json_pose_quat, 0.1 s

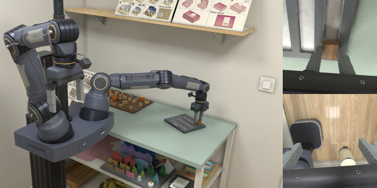R 388 -402 501, 0 0 -100, 0 -100 0, 110. L 471 656 45, 0 -1 -100, 44 90 -1, 29. Base. Camera 1041 -1079 892, -46 81 -36, 86 51 5
{"right": {"position": [0.388, -0.402, 0.501], "rotation": [0.000, -1.000, 0.000, 0.001], "gripper": 0.110}, "left": {"position": [0.471, 0.656, 0.045], "rotation": [0.000, 0.223, 0.975, -0.004], "gripper": 0.029}, "base": [0.000, 0.000, 0.000]}

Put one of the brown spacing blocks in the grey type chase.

{"right": {"position": [0.387, -0.402, 0.501]}, "left": {"position": [0.472, 0.655, 0.035], "rotation": [0.001, 0.223, 0.975, -0.004], "gripper": 0.021}}
